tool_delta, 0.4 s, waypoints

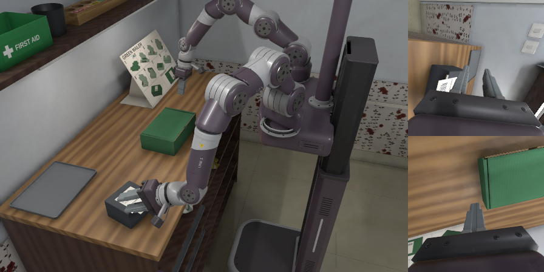R -111 760 1444, -17 98 -8, -33 -13 -94, 0. L -233 749 726, -90 40 18, -38 -92 11, 34. Base. Camera 908, 0 57 82, 100 1 0

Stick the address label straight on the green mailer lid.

R500500500500500500501 L440481411480459510500 B500500500
